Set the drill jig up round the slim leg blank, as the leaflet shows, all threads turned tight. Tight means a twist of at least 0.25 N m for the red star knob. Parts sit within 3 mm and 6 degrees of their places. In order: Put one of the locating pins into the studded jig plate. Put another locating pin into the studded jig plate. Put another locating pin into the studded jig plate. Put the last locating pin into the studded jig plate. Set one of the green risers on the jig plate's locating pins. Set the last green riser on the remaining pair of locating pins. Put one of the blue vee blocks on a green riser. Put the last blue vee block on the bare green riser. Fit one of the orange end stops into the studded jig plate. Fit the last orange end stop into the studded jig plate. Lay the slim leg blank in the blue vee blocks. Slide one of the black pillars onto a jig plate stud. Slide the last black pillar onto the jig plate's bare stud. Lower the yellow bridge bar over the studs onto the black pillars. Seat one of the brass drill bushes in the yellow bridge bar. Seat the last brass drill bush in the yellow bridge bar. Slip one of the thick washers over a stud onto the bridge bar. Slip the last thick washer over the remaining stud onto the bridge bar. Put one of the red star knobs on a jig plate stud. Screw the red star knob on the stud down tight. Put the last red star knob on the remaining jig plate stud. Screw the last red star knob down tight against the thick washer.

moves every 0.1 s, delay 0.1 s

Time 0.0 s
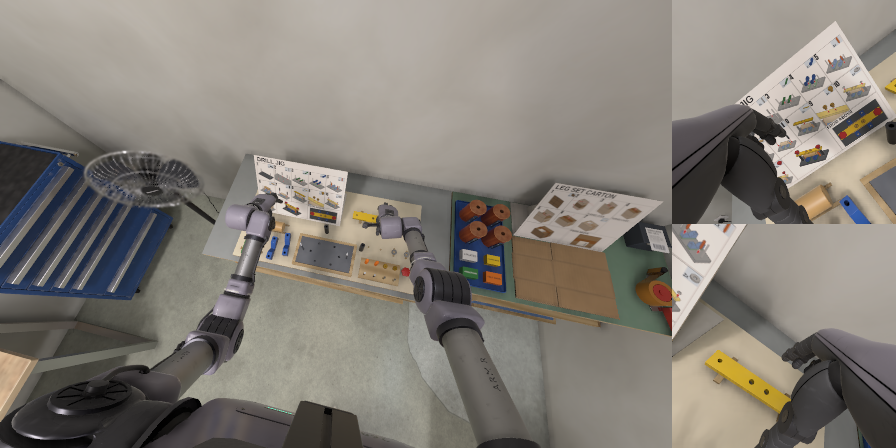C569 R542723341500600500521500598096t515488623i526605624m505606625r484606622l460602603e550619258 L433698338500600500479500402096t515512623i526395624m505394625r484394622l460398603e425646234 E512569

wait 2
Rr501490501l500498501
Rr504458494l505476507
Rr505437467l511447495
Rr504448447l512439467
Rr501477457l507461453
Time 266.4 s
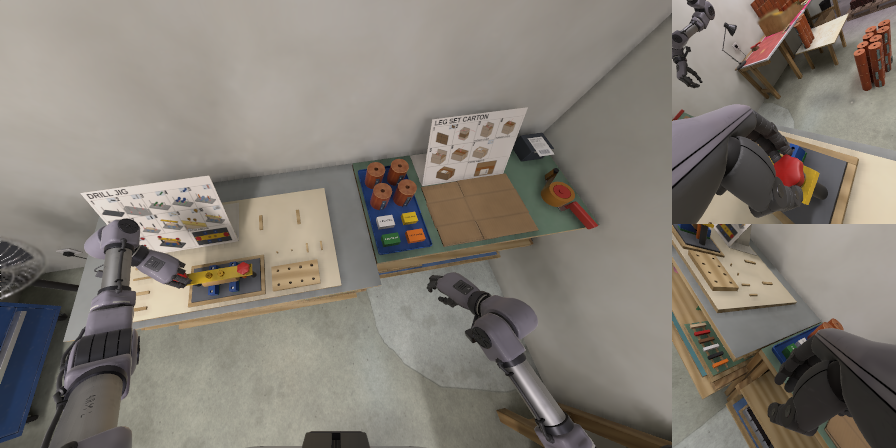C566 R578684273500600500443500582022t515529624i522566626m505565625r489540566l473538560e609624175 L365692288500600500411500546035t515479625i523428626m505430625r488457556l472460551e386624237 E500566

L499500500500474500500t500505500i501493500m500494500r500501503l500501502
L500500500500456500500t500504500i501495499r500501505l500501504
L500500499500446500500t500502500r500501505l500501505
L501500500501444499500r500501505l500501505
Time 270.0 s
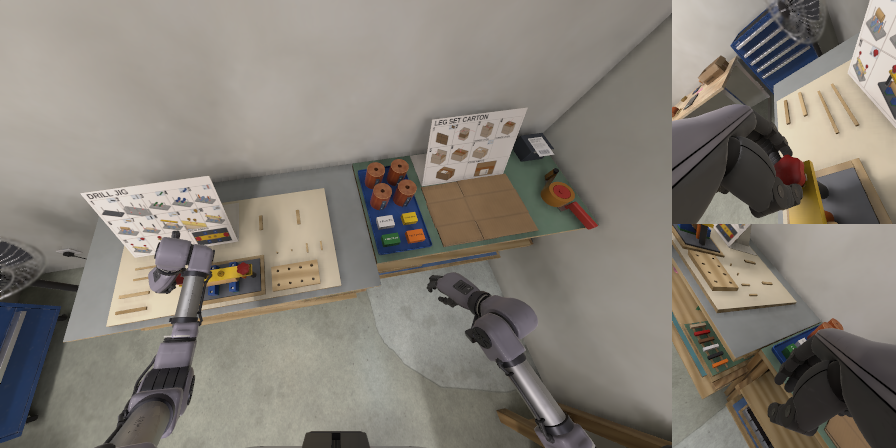C565 R578683273500600500443500582022t515529624i522566626m505565625r489540566l473538560e609624175 L364692288500600500594500535031t515477624i522431625m505433625r489460563l473463556e407644219 E500566

L500500499500556500500t502476493i499513496m500511496l500500498
L500500499500555500500t501479494i499510497m500509497r500500497l500499498
L500500499501555500500t501483496i499509498m500507498l500499498
L500500499501555500500t500485497i499508499m500506499r500499497l500499498
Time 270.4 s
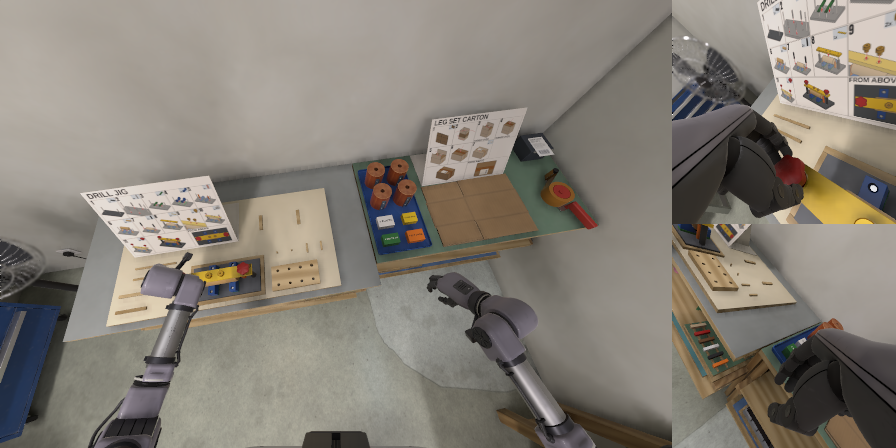C565 R578683273500600500443500582022t515529624i522566626m505565625r489540566l473538560e609624176 L365692289500600499591500458031t516478624i522431625m505433625r489460559l473462554e397639198 E500566

L500500499500556500500t500486497l500499498
L501501499500553499500t499487497m500506498
L500501498500550499500t499488498i499507498m500505498r500499499l500499499
L500500498500547499500t499490498i500506498l500499499
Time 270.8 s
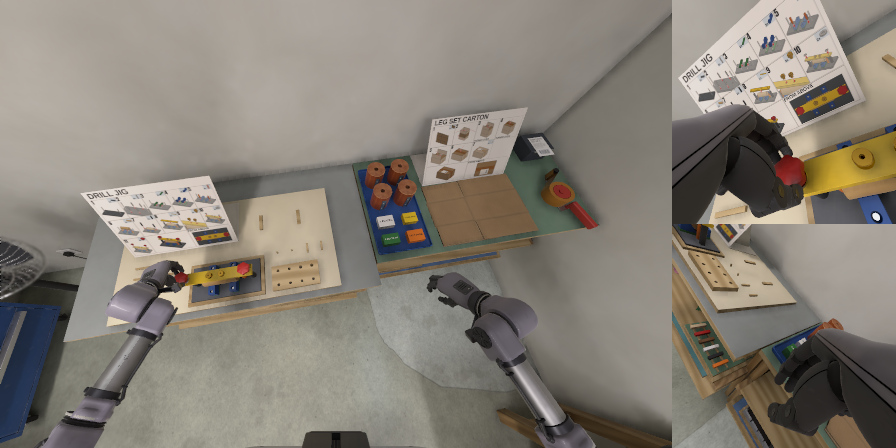C565 R577684273500600500443500582022t515529624i522566626m505565625r489540566l473538560e609624176 L365692289499600500526500403032t516478624i523430626m505432625r488459557l473461551e375617187 E500566

L499501498500541499500m500505498r500498499l500499499
L499501498500535499500t500489498i499508498m500506498
L499501498500534500500t500484497i499510498m500508498
L498501498499534500500t501481495i499512497m500510496
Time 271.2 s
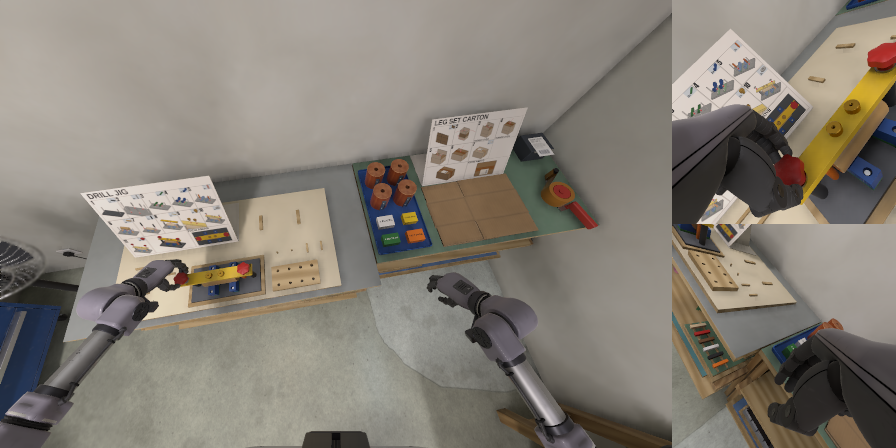C565 R578684273500600500443500582022t515529624i522566626m505565625r489540566l473538560e609624175 L365692288500600500478500402032t516478624i523430625m505432625r488457556l472460551e368608192 E500566

L498500498499536500500
L499500498499536499500t500482496m500509497
L499500498499542499500t499483496
L499500498499550499500
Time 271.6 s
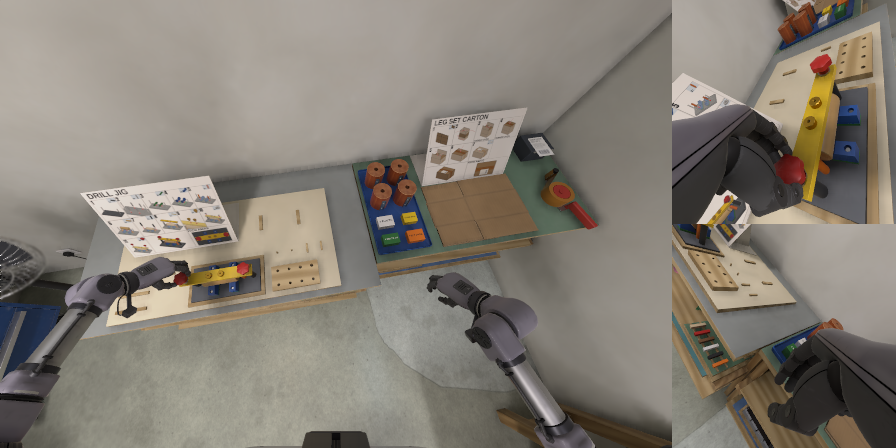C565 R578684273500600500443500582022t515529624i522566626m505565625r489540566l473538560e609624175 L365692288499600500433499426031t516477624i523430625m505432625r488457556l472460551e366606200 E500566

L499500499500555500500
L498500499500556500500t500485497
L498500499499555500500
L498500499498555500500i499511498
